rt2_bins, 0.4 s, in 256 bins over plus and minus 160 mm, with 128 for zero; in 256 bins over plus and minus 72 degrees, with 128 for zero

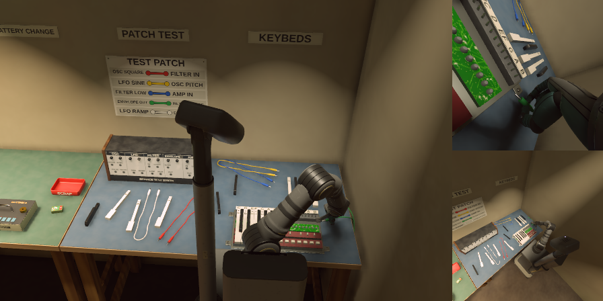R 393 -294 24, 3 -20 -98, 99 13 0, 0, tips 14 30 89, 16 46 92, 5 37 53. Base. Camera -845 55 1244, 81 5 -58, 6 -100 0

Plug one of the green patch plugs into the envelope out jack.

0 147 119 201 129 128 120 254 128 128 128 128 128 128 128 128 128 128 128 128
